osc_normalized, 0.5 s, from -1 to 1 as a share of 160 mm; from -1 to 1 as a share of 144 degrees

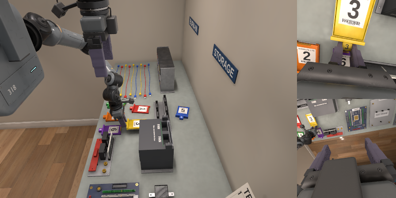R 382 -89 597, 0 0 -100, 0 -100 0, 94. L 341 268 55, 21 0 -98, 0 -100 0, 23. Base. Camera 496 -559 806, 0 82 -58, 100 -2 -4

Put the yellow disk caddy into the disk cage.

[0.000, 0.000, 0.000, 0.000, 0.000, 0.000, -1.00, -0.502, -0.351, 0.322, 0.000, 0.000, 0.000, 0.71, 0.000, 0.000, 0.000]
